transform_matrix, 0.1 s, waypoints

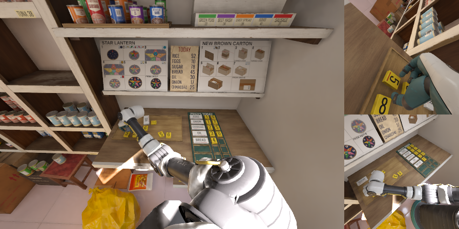R 650 -225 58, 12 -13 -98, 78 62 2, 23, tips 15 20 124, 15 74 126, 6 44 74, -10 40 66, -22 39 59. Base. Head -45 40. Camera 53 -63 660, 54 -54 -65, -71 -71 0
matrix: -0.608 0.784 0.123 0.650 0.774 0.620 -0.125 -0.225 -0.175 0.019 -0.984 0.058; gripper: 0.023; thumb: 0.015 0.020 0.124; index: 0.015 0.074 0.126; middle: 0.006 0.044 0.074; ring: -0.010 0.040 0.066; little: -0.022 0.039 0.059
base: 0.000 0.000 0.000
head: -0.785 0.699

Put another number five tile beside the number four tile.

matrix: -0.615 0.778 0.129 0.651 0.768 0.628 -0.126 -0.224 -0.179 0.022 -0.984 0.057; gripper: 0.024; thumb: 0.015 0.018 0.125; index: 0.015 0.075 0.126; little: -0.022 0.040 0.059
base: 0.000 0.000 0.001
head: -0.776 0.701
